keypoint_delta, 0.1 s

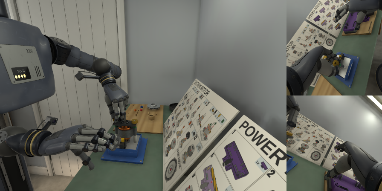R -110 246 313, 77 64 2, 64 -76 -11, 96, tips 15 -12 123, 21 106 124, 4 106 125, -13 107 122, -28 104 102. L -112 240 519, 3 100 -1, -66 2 75, 17, tips 15 -32 124, 24 -64 125, 7 -64 125, -10 -43 56, -22 -42 51. Base. Camera 372, 0 28 96, 100 1 0

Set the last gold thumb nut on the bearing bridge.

R500500500t500500500i500500500m500500500r500500500l500500500 L501501500514500493482501507t502486496i499507499m500506498r500500500l501501501 B500500500
